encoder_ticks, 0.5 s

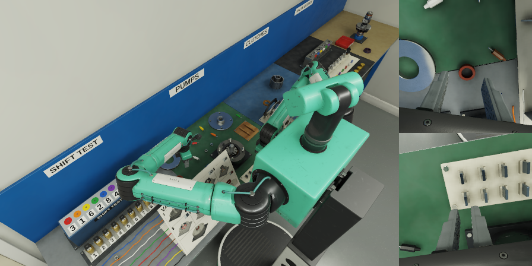R joints 73 52 -125 132 -134 65 -89, 311 -225 70, 0 0 -100, -5 100 0, 16. L joints 83 33 -109 101 -101 69 -38, 546 133 140, 0 0 -100, -94 34 0, 45. Torso joints 837. Base. Camera -68 572 1273, 48 -42 -77, -69 -73 -2
2878,2636,626,3549,521,2784,1037,16,2992,2424,805,3200,895,2830,1610,45,837,0,0,2048

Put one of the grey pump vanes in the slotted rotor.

2824,2614,623,3496,477,2755,1057,16,2992,2424,804,3200,895,2829,1610,45,837,0,0,2048
